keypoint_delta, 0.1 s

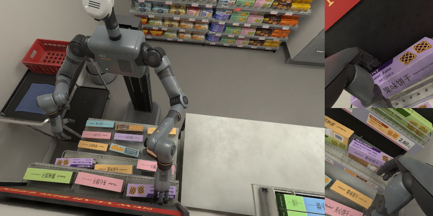R -546 904 306, 15 98 15, -14 17 -97, 81, tips 17 -2 124, 28 96 125, 6 94 125, -17 94 121. L -12 823 -5, -7 97 -24, 4 24 97, 96, tips 17 10 123, 28 -99 126, 6 -104 125, -18 -104 121. Base. Camera 1254, 1 89 45, 100 -1 0

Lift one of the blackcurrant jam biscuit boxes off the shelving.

R543527467516477522527500540t500507501i500495501m500499500r500499500 L500511500501499510500502500t500500500i501496498m500500500r500500500 B500500500
